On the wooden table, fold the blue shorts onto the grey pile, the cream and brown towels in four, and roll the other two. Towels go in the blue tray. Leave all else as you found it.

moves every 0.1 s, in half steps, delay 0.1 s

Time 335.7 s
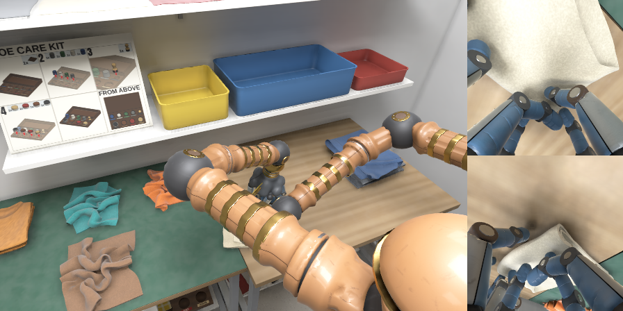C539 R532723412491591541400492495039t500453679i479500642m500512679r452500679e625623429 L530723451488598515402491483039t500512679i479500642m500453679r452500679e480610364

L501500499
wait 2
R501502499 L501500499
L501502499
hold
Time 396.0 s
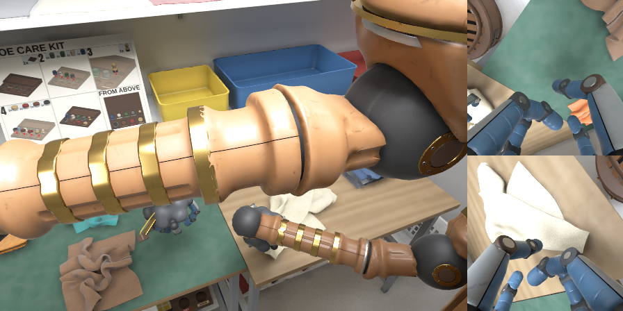C539 R535711403532581548419550469032t500481679i479500642m500532678r428500679e610640335 L460687391507598521407514465039t500530679i479500642m500471679r428500679e439554296

hold
hold
hold
hold
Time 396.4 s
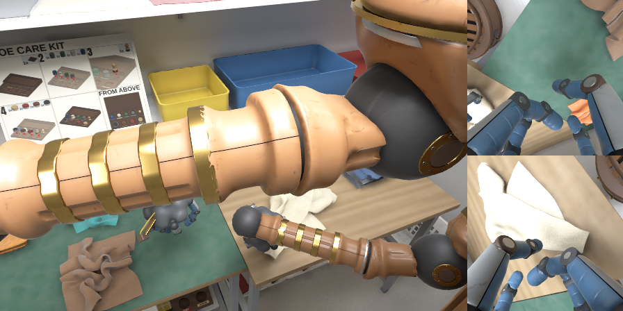C539 R535711403532581548419550469042t500481679i479500642m500542679r428500679e610640335 L460687391507598521407514465039t500530679i479500642m500471679r428500679e439554296

R504498499
hold
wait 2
R487502493
R472504488
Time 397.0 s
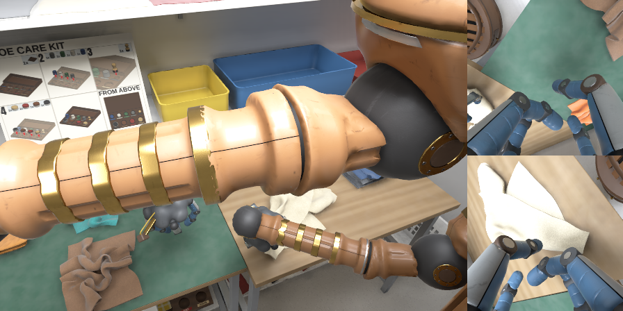C539 R535711403532581548419550469042t500481679i479500642m500542679r428500679e611640335 L461687391507598521407514465039t500530679i479500642m500471679r428500679e439554296

R468504487
R466506485
R468506487
R470502487500500503500
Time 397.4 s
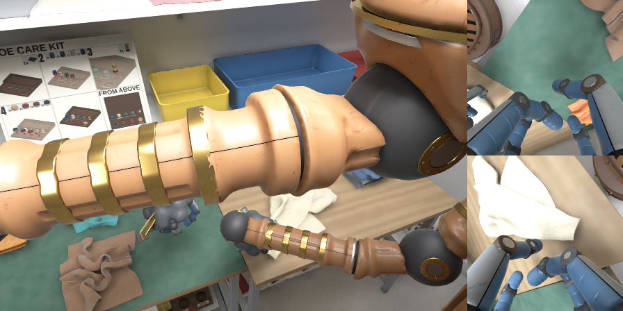C539 R527713400533581548419551469042t500481679i479500642m500542679r428500679e603636334 L460687391507598521407514465039t500530679i479500642m500471679r428500679e439554296

R482484490497500511500
R493466493493500518500
R496458496493500521500
R497460497494500520500e527514493
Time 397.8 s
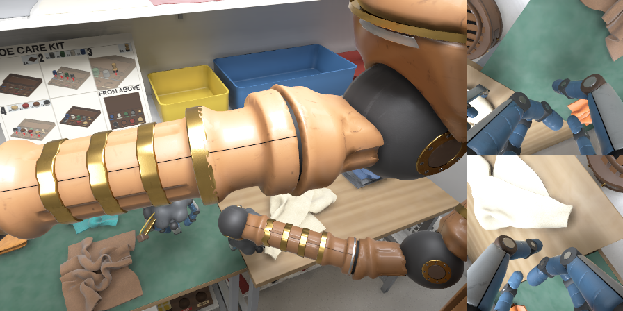C539 R522709399525585546415542468042t500481679i479500642m500542679r428500679e602635332 L460687391507597521407514465039t500530679i479500642m500471679r428500679e439554296

R500476497496500513500
hold
hold
hold
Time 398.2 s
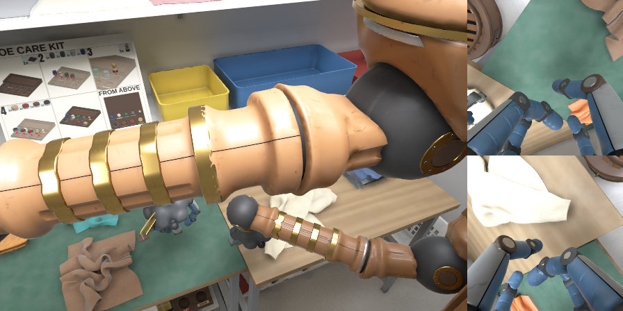C539 R521705398518588543412534467042t500481679i479500642m500542679r428500679e607637331 L461687391507598521407514465039t500530679i479500642m500471679r428500679e439554296

R501498499 Lt500505500i505500508
Li510500512
Li510500512
Li511500512
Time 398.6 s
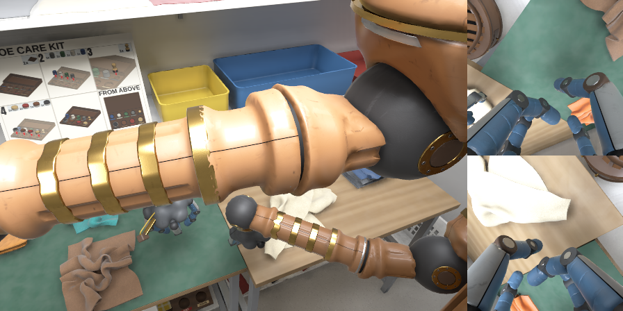C539 R521705398518588543412534467042t500481679i479500642m500542679r428500679e607637331 L461687391507598521407514465044t500534679i485500651m500471679r428500679e439554296

Li512500511
Li512500510
Li511500508
Li511500507
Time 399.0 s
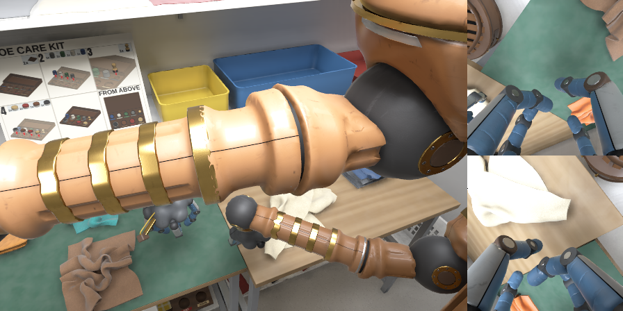C539 R521705398518588543412534467042t500481679i479500642m500542679r428500679e607637331 L460687391507598521407514465044t500534679i499500663m500471679r428500679e439554296

Li511500506
Li510500505
Li510500504
Li510500504
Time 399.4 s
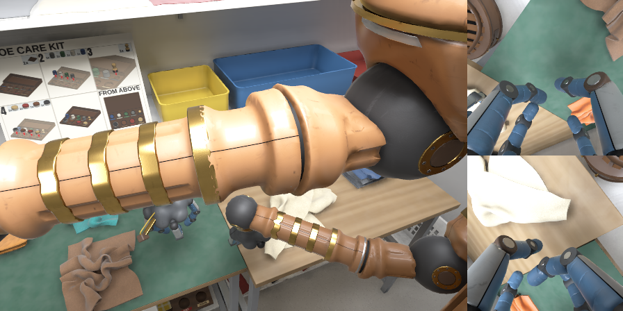C539 R521705398518588543412534467042t500481679i479500642m500542679r428500679e607637331 L461687391507598521407514465044t500534679i511500670m500471679r428500679e439554296

Li510500504
Li511500504
Li511500503
Li510500503
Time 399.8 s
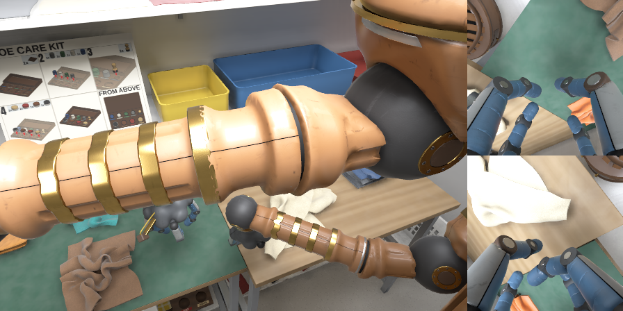C539 R521705398518588543412534467042t500481679i479500642m500542679r428500679e607637331 L460687391507598521407514465044t500535679i523500675m500471679r428500679e439554296

Li511500502
Li511500502
Li511500502
Li511500502
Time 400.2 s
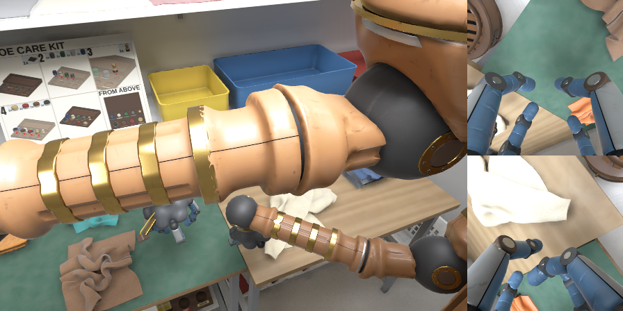C539 R521705398518588543412534467042t500481679i479500642m500542679r428500679e607637331 L460687391507598521407514465044t500535679i536500678m500471679r428500679e439554296

Li511500501r511500501
Li511500501r506500503
Li511500501r509500502
Li511500501r516500498
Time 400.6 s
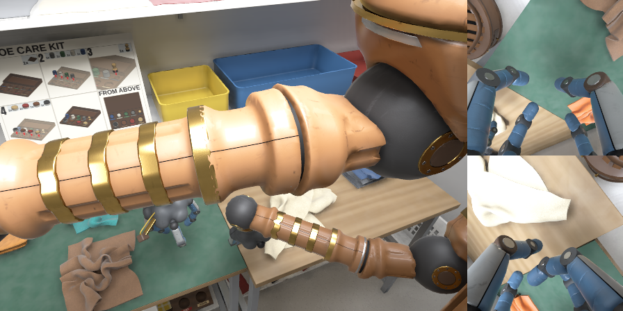C539 R521705398518588543412534467042t500481679i479500642m500542679r428500679e607637331 L460687391507598521407514465044t500535679i549500679m500471679r435500681e439554296

Li511500500r516500498
Li511500500r516500497
Li511500499r515500496
Li511500499r515500495
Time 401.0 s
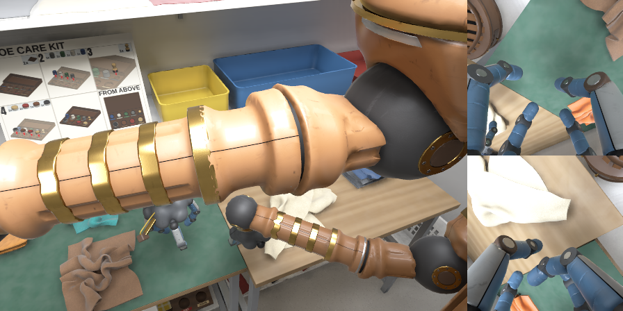C539 R521705398518588543412534467042t500481679i479500642m500542679r428500679e607637331 L460687391507598521407514465044t500535679i562500680m500471679r452500678e439554296

Li508500499r515500495
Lr515500494
Lr513500494
Li501500500r512500495
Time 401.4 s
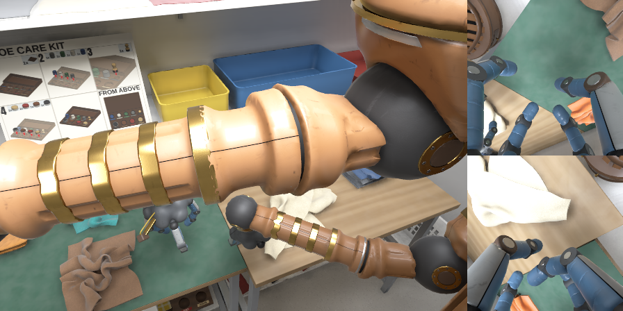C539 R521705398518588543412534467042t500481679i479500642m500542679r428500679e607637331 L460687391507598521407514465044t500535679i571500679m500471679r471500672e439554296

Lr511500496
Lm500507500r510500496
Lr510500496
Lm500507500r510500495
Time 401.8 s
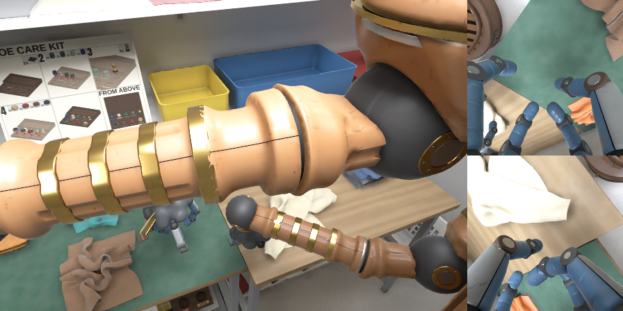C539 R521705398518588543412534467042t500481679i479500642m500542679r428500679e607637331 L460687391507598521407514465042t500535679i572500679m500473679r484500666e439554296

Lm500507500r510500495
Lm500507500r510500495
Lm500507500r509500495
Lm500507499r509500495
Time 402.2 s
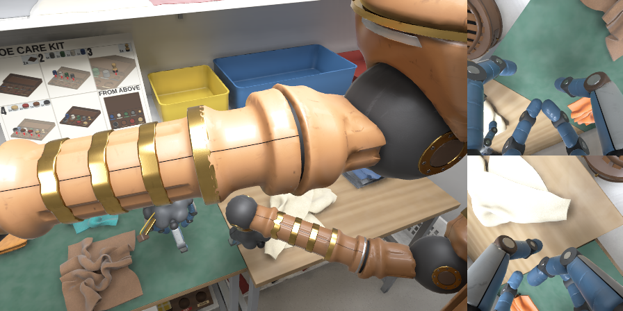C539 R521705398518588543412534467042t500481679i479500642m500542679r428500679e607637331 L460687391507598521407514465034t500534679i572500679m500482680r496500661e439554296

Lr509500494
Lr509500494
Lr509500494
Lr509500494
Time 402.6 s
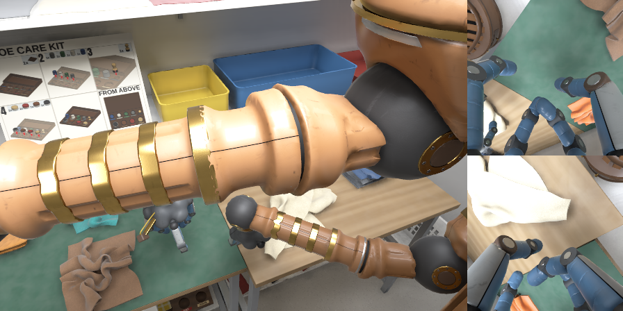C539 R521705398518588543412534467042t500481679i479500642m500542679r428500679e607637331 L460687391507598521407514465028t500534679i572500679m500487679r506500654e439554296

Lr508500493
Lr508500493
Rt500490500m500493501 Lr508500493
hold
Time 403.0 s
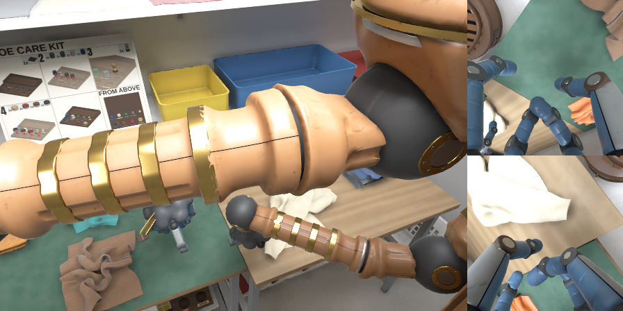C539 R521705398518588543412534467042t500480679i479500642m500542679r428500679e607637331 L460687391507598521407514465028t500534679i572500679m500487679r516500646e439554296

Rm500492501
Rt500497500m500492499
hold
hold
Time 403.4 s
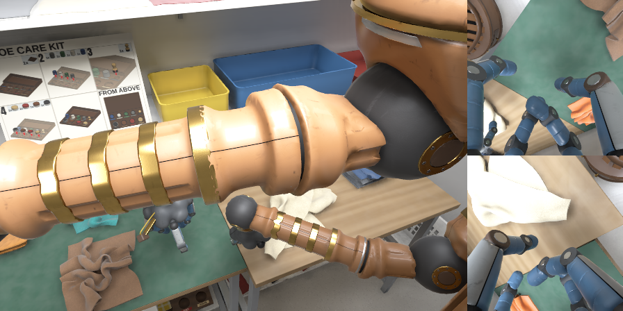C539 R521705398518588543412534467042t500471679i479500642m500532680r428500679e607637331 L460687391507598521407514465028t500534679i572500679m500487679r520500643e439554296

hold
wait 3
R535498513497500506500 L532506505494506500500
R568498526496500513500 L561516511490510498500
R582500535496500516500 L573520515489512500500
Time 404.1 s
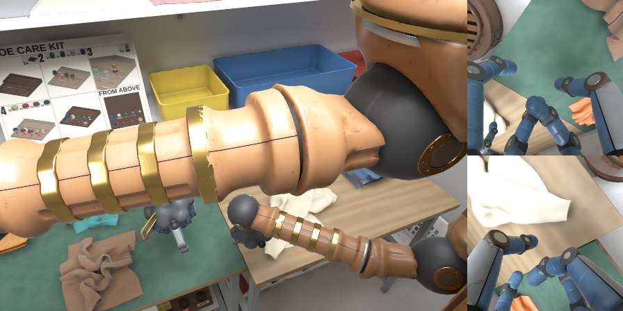C539 R524705399517589542412533467040t500470679i479500642m500530679r428500679e610639332 L463687391508598520407514467028t500534679i572500679m500487679r521500643e439554298

R580498536494500514500e591546539 L571518515489512500500
R575498533494500514500e590542552 L566520514489512500500
R570500529494500511500e591536562 L561520511489512500500
R559500523496502510500 L551516509492510500500
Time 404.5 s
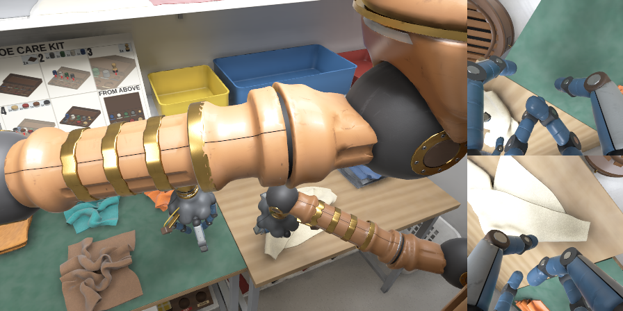C539 R540705407505592539408520465040t500470679i479500642m500530679r428500679e633650340 L478692395509599510404512474028t500534679i572500679m500487679r521500643e438560311

R548500520496502507500 L540510506494508500500
R539500517496500507500 L534508503494506500500
R538498516496500507500 L535508505494506500500
R541502516496500504500e560498598 L545514506494508500500
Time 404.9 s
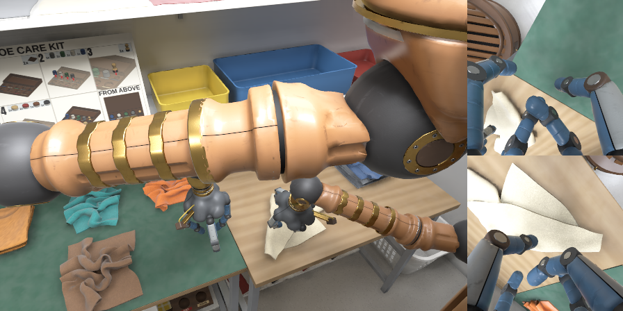C539 R550705411499593537407513465040t500470679i479500642m500530679r428500679e651655359 L487695396510599504403511480028t500534679i572500679m500487679r521500643e439564321

R544512519496500504500e557492584 L561522508493514501500
R544516519494500506500 L568526506491516503500
R544516516494500506500 L571526507490516501500
R542514515497502506500 L571526507491518503500
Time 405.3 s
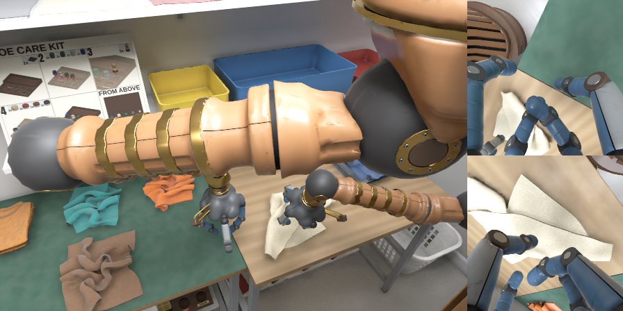C539 R558707416495593535407508464040t500470679i479500642m500530679r428500679e665653381 L499700398509600498401509489028t500534679i572500679m500487679r521500643e441570333

R542516515496502504500 L572526505491518503500
R541516516496500504500 L572526505490516504500e534532584
R542516517497500506500 L572526508491516503500
R542516517497500506500 L572526508491518503500
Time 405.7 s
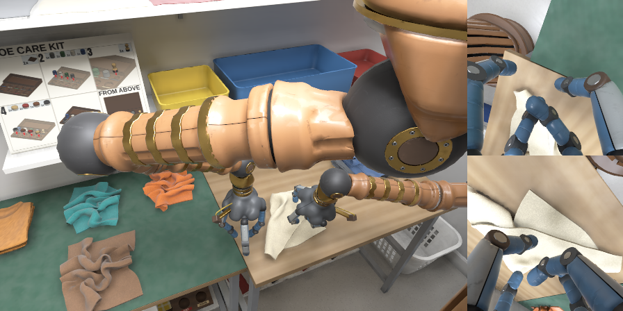C539 R566710419491594534406504465040t500470679i479500642m500530679r428500679e677650392 L515707399507599489400507501028t500534679i572500679m500487679r521500643e447577350

R541514516497500506500e549482519 L571528507491518503500
R541514516497500506500e548482515 L571528507491516503500
R542516515497500506500e548482518 L571526507491516503500
R531512509496500504500 L554518503493512501500
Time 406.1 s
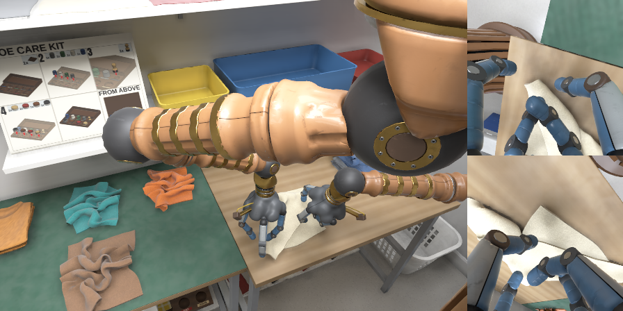C539 R575714423487594532406499465040t500470679i479500642m500530679r428500679e688645397 L530713401503598481401506514028t500534679i572500679m500487679r521500643e457585366

L523506500
R503498500 L504500499
hold
R500498497
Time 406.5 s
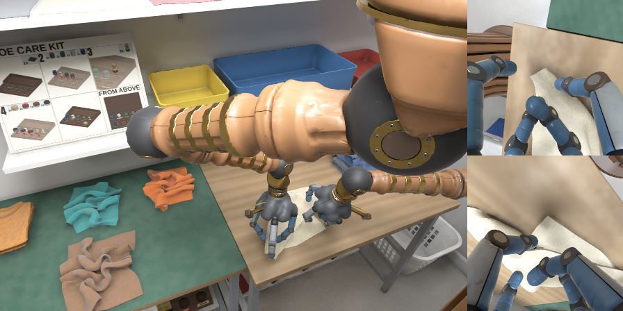C539 R579716425485594531406497465040t500470679i479500642m500530679r428500679e693643399 L537716402501598478402505519028t500534679i572500679m500487679r521500643e463589372

hold
R501500499
R500500500 L500500500
hold
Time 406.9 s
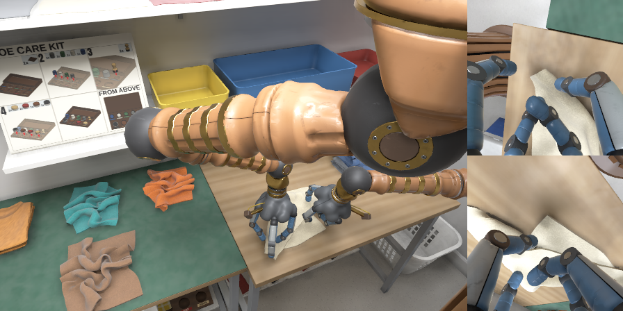C539 R579716425485594531406497465040t500470679i479500642m500530679r428500679e693643399 L537716402501598478402506519028t500534679i572500679m500487679r521500643e463589372

hold
R500502497 L501500499
R499516493501500499500 L500514500
R496532487503498497500 L499528499
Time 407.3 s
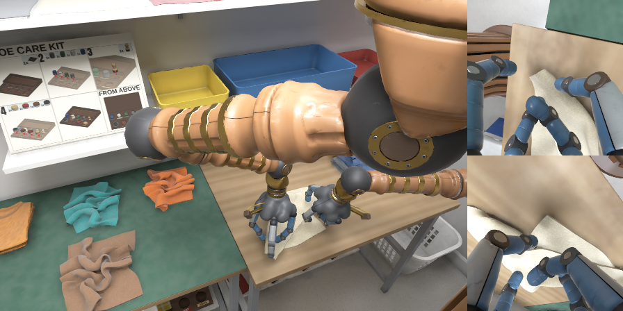C539 R579716425485594531406497465040t500470679i479500642m500530679r428500679e693644399 L537716402501598478402506519028t500534679i572500679m500487679r521500643e463589372

R496538487501500496500 L499534499
R496534487501500496500 L499532499
R497520491 L499518499
hold
